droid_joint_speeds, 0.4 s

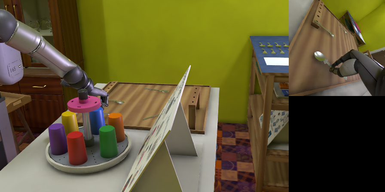R joints 121 27 38 117 -126 -17 62, 450 9 840, 3 -2 -100, 60 80 0, 0, tips 13 31 105, 14 46 106, 6 37 54, -8 35 48. Torso joints 725. Base. Camera 897 -1037 1336, -23 90 -37, 97 23 -4

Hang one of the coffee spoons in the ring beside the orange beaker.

[-0.05, 0.01, 0.02, -0.01, -0.04, -0.02, 0.01, 1.00, 0.000, 0.000, 0.000, 0.000, 0.000, 0.000, 0.000, 0.000, 0.000, 0.000, 0.000, 0.000, 0.000, 0.000, 0.000, 0.000]
